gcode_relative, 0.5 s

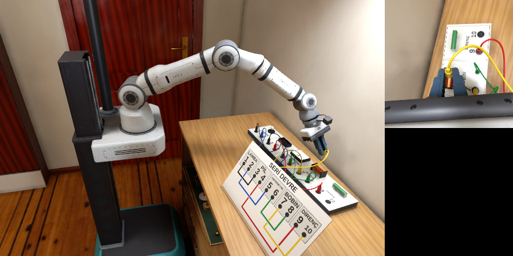R 803 -287 171, 35 -41 -84, -92 -32 -23, 12. Base. Camera 86 -1037 817, 18 83 -53, 98 -20 2

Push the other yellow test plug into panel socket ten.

G91 G1 X-6.5 Y-113.3 Z-5.5 A-13.6 B0.4 C1.1 S0.0
